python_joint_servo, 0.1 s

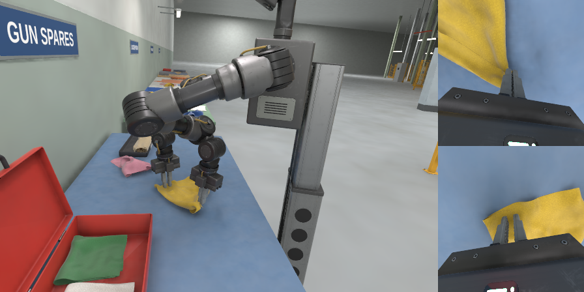R joints 70 -16 -112 57 -70 -5 30, 447 59 816, -6 -6 -100, -69 -72 9, 12. L joints 70 20 -128 135 -71 -53 92, 262 192 845, 13 -6 -99, -92 37 -14, 2. Torso joints 842. Base. Camera 78 1049 1351, 15 -94 -32, -98 -18 7
right.servo_j([1.228, -0.283, -1.958, 1.002, -1.230, -0.082, 0.519])
right.gripper.move(0.012)
left.servo_j([1.218, 0.348, -2.235, 2.365, -1.231, -0.926, 1.614])
left.gripper.move(0.002)
torso.move(0.842)
base.move(0.000, 0.000, 0.000)

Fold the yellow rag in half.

right.servo_j([1.225, -0.293, -1.972, 0.977, -1.229, -0.071, 0.492])
left.servo_j([1.218, 0.352, -2.232, 2.363, -1.228, -0.924, 1.607])
left.gripper.move(0.000)
